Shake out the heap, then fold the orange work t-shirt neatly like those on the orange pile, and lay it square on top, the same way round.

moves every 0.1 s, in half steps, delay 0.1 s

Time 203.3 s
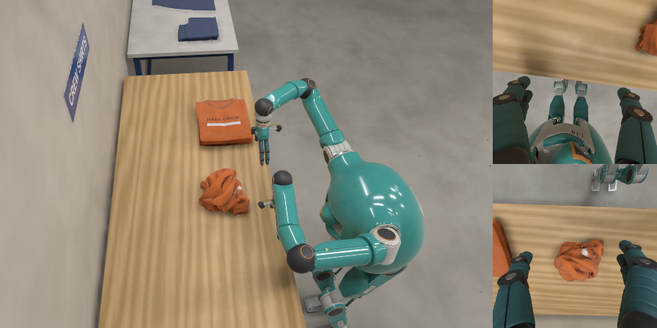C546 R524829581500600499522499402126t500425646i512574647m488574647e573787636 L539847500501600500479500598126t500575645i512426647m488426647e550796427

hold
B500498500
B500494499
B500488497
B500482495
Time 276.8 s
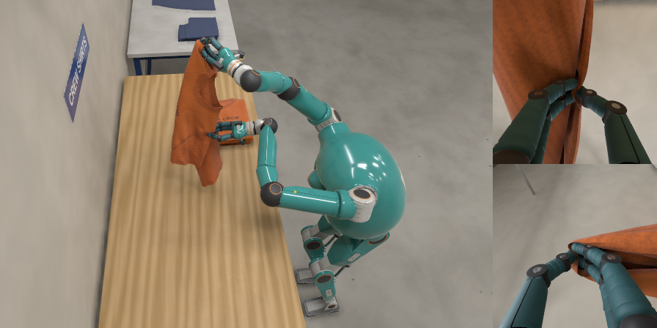C546 R467703580428482567487598512000t500496645i512503647m488505648e546755591 L472798571402518500500500400000t500508646i512496647m488497647e532805498

hold
hold
hold
hold
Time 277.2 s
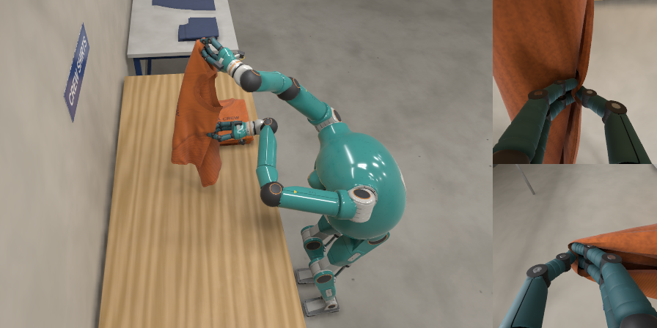C546 R467703580428482567487598512000t500496645i512503647m488505648e546755591 L472798571402518500500500400000t500508646i512496647m488497647e532805498

hold
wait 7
R503502500498496499500 L507494485494500501500
R508504499498492496500 L515486468489502501500e503482467
R511504499498490496500 L519480456484504500500e506478451
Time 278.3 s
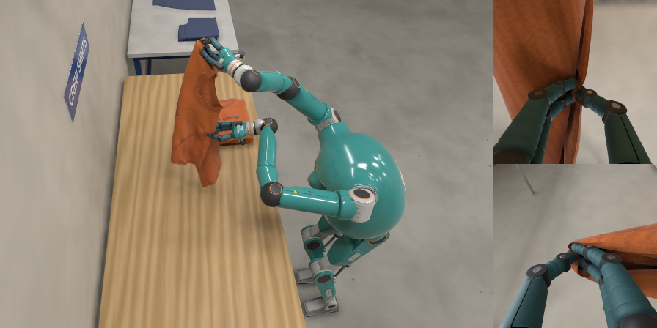C546 R467703580426483566488599511000t500496645i512503647m488505648e546754593 L473797569402518500500497400000t500508646i512496647m488497647e532803495

R511504499498490496500e507484533 L521478451483504499500e508478448
R513504500497488495500e508484535 L525476443481504498500e512476443
R516506500495486493500 L527472440478506498500
R514508498496486492500 L528472438476506499500
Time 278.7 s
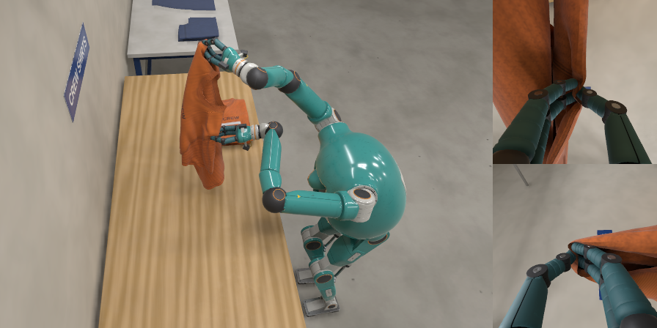C546 R469704579421486560490599509000t500496645i512503647m488505648e547751599 L477793559402518501496486401000t500508646i512496647m488497647e533799486

R514506498495484493500 L531470435476506499500
R516506500495484493500 L531470432476506499500
R517506501495484493500 L531468432474506500500e535470430
R517508498496484492500 L531468432474506500500
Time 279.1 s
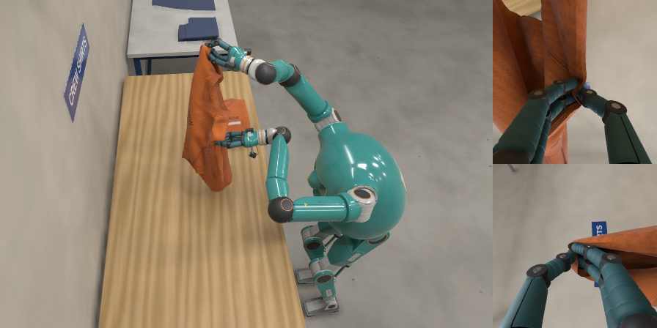C546 R473706579414492551494600505000t500496645i512503647m488505648e548750607 L483787545402519503491468406000t500508646i512496647m488497647e538795472

R515508497496484492500 L531468432476506499500
R514506498496486492500 L528472436477504497500
R513506500497486495500 L527472440478504498500
R511506499497486495500 L526474444480504499500
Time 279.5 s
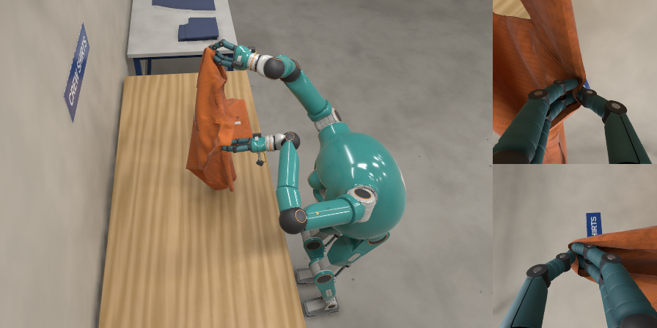C546 R476707578409499541499600502000t500496645i512503647m488505648e548749614 L489780531402520504487452413000t500508646i512496647m488497647e546790457

R511506499497488495500 L523476449480504499500e544488448
R511504499497490495500 L520480455483504499500e545484456
R510502500498492496500 L517480462486504499500e537488466
R509504502498492496500 L514474473486502499500
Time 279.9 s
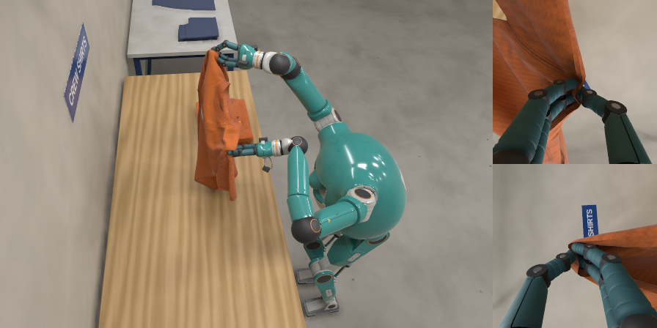C546 R479709578406503533503600499000t500496645i512503647m488505648e548749619 L494775520402520504484440422000t500508646i512496647m488498647e555787446

R509504505498490496500 L509466479484500498500
R510506510499490494500 L508456483481500498500
R513506510499488494500 L511446480478500498500
R515506510501486493500 L513442477477500497500
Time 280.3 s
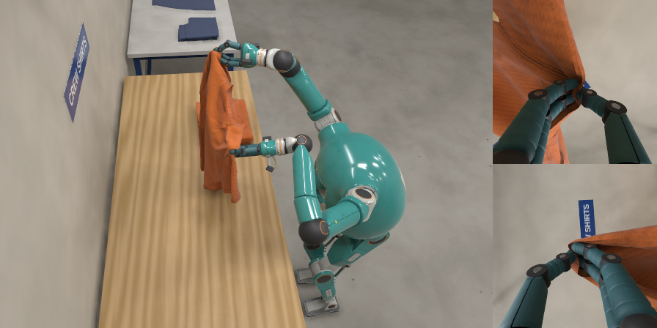C546 R481710578404506526506600499000t500496645i512503647m488505647e549750623 L496768515402522503482431430000t500508646i512496647m488498647e560783444

R515506510501486493500 L514436476474500497500
R517508511499486492500 L517432475471500498500
R517510514499484492500 L517430472470500496500
R518508512499484492500 L517428472470502496500
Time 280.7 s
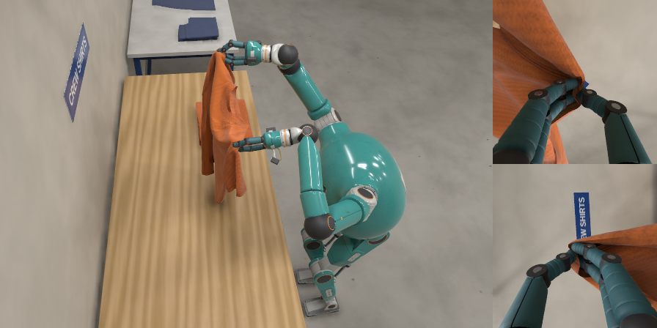C546 R484711580402511516511599499000t500496645i512503647m488505647e549751630 L499754509403524499481419445000t500508645i512496647m488497647e564776445

R518508512499484492500 L517426472470500496500e524462511
R518508512499484492500 L518428471470500496500
R518508512499484492500 L518428471470500496500
R517508514499484492500 L515430474470500496500
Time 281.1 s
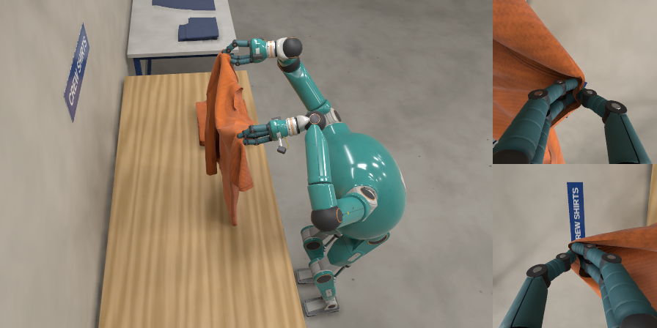C546 R488713583402517504517598501000t500496645i512503647m488505647e550753636 L503739503404526494478409464000t500508645i512496647m488497647e568769447

R516508512499484492500 L514436476471500498500
R514506511499486492500 L513440477474500497500
R514506508499488492500 L512444479477500497500
R512506507499490494500 L511452480478500498500
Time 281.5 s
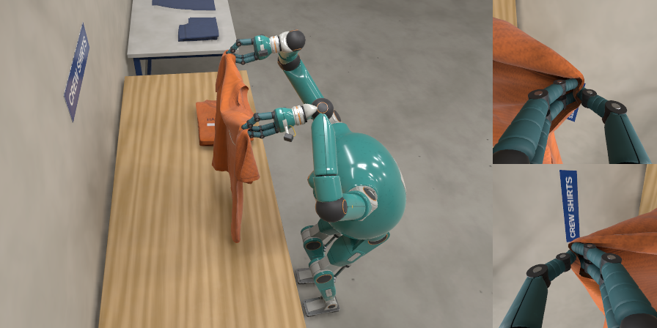C546 R492715585403523493523597502000t500496645i512503647m488504647e551755642 L506725497404526489476404484000t500508645i512496647m488497647e571762451

R509504507500490497500 L508462483483500499500
R505502504500494497500 L505478491490500500500
hold
hold
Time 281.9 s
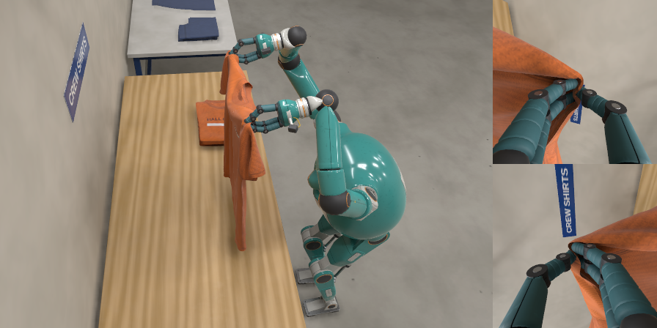C546 R494716586404526487526597503000t500496645i512503647m488504647e551756645 L507717494404526486474403496000t500508645i512496647m488497647e573758454

hold
hold
hold
hold
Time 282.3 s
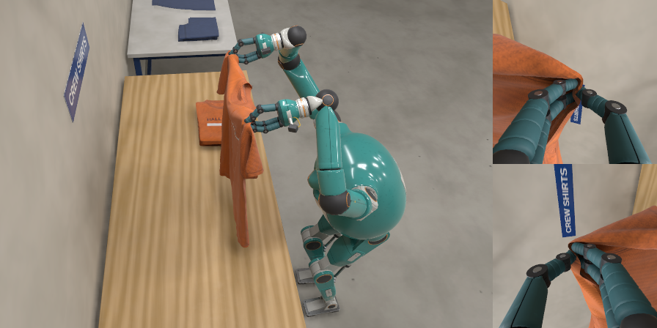C546 R494716586404526487526596503000t500496645i512503647m488504647e551756645 L507717494404526486474403496000t500508645i512496647m488497647e573758454

hold
hold
hold
hold
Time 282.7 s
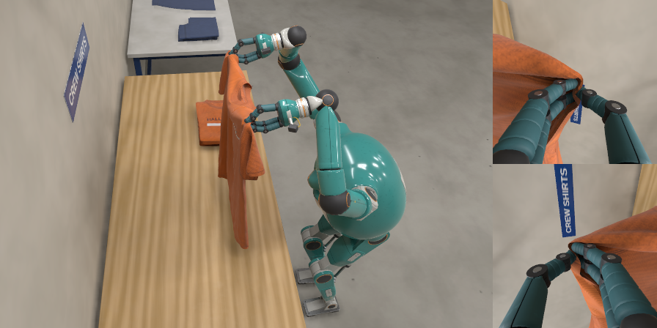C546 R494716586404526487526596503000t500496645i512503647m488504647e551756645 L507717494404526486474403496000t500508645i512496647m488497647e573758454

hold
hold
hold
hold
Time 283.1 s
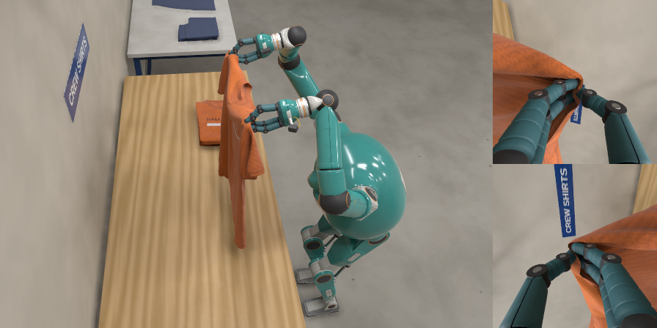C546 R494716586404526487526596503000t500496645i512503647m488504647e551756644 L507717494404526486474403496000t500508645i512496647m488497647e573758454

hold
hold
hold
hold
